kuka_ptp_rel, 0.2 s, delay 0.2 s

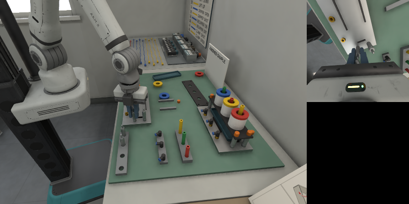R joints 49 25 124 0 31 -108, 339 -321 880, 0 0 -100, 85 -52 0, 13. Torso joints 488. Base. Camera 260 -814 1302, 25 76 -59, 94 -33 -3

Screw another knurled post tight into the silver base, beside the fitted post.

PTP_REL {A1 0.09, A2 0.14, A3 -0.24, A4 0.30, A5 0.44, A6 23.79}
GRIP(10.1)
